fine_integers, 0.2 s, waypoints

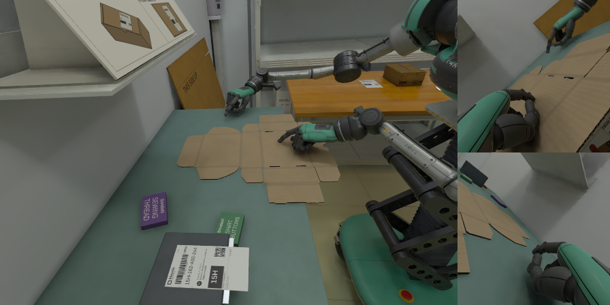R 691 -257 795, 36 40 -84, 56 63 54, 0, tips 33 78 95, 29 110 122, 5 40 64, -10 37 58, -22 37 54. L 479 0 784, 40 -12 -91, -86 30 -42, 0, tips 33 -79 93, 29 -110 122, 5 -40 64, -10 -37 59, -22 -38 55. Base. Camera 604 647 1201, 11 -84 -54, -99 -9 -7
69121,-25667,79478,10001,26542,7702,0,3281,7792,9464,2892,10959,12175,545,4026,6402,-1002,3719,5846,-2226,3745,5429,47918,25,78418,-16441,23104,-4919,0,3289,-7946,9304,2902,-10967,12158,538,-3996,6383,-960,-3735,5870,-2184,-3770,5489,0,0,0

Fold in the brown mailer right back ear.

69222,-25674,79383,10014,26555,7703,0,3295,7780,9487,2888,10955,12178,535,4070,6482,-1006,3744,5836,-2163,3680,5489,48269,123,77357,-15705,22332,-5378,0,3259,-7845,9429,2791,-9895,12501,537,-3998,6374,-962,-3740,5909,-2178,-3803,5471,-2,-9,0
